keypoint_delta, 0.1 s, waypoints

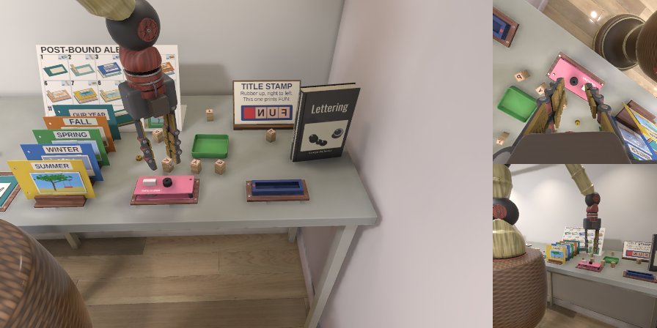R -178 442 523, 0 100 0, -78 0 -63, 38. Base. Camera 567, 1 66 75, 100 -2 0

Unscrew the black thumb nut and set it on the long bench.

R500504500500500500496500505
